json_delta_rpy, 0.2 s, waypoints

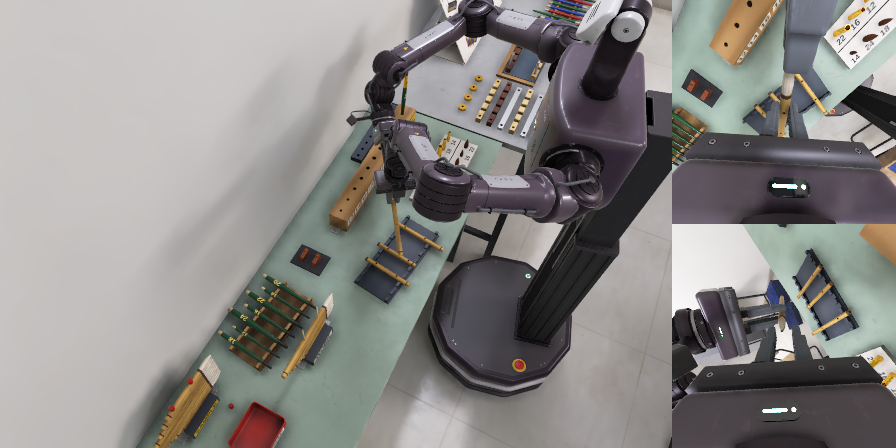R 476 29 1026, -34 77 -54, 25 -48 -84, 22. L 448 100 988, 4 -9 -100, -91 -41 0, 12. Base. Camera 331 986 2220, 17 -52 -84, -96 -27 -3

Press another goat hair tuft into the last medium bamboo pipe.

{"right": {"position": {"x": 17.1, "y": -46.4, "z": 14.7}, "rotation": {"roll": -4.7, "pitch": 1.5, "yaw": -2.4}}, "left": {"position": {"x": 10.6, "y": 39.1, "z": -0.5}, "rotation": {"roll": 4.5, "pitch": 1.8, "yaw": -3.8}, "grip": 0.00}, "base": {"forward": 0.0, "left": -0.1, "turn_left": 0.0}}
